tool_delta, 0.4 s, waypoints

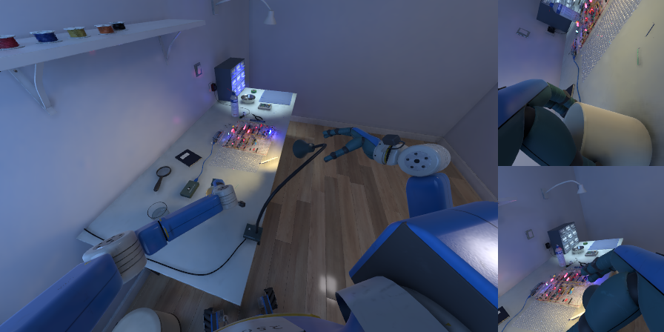R 254 335 428, -79 54 28, 25 -12 96, 96, tips 15 -12 123, 21 106 124, 4 106 125. L -165 660 463, -43 90 10, 13 17 -98, 73, tips 16 -1 125, 21 -89 125, 4 -89 125. Base. Camera 743, 0 71 70, 100 0 0

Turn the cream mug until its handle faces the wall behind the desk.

R500499500500500500500 L499500497516506534485t500473499i499518499m500508499 B500500500
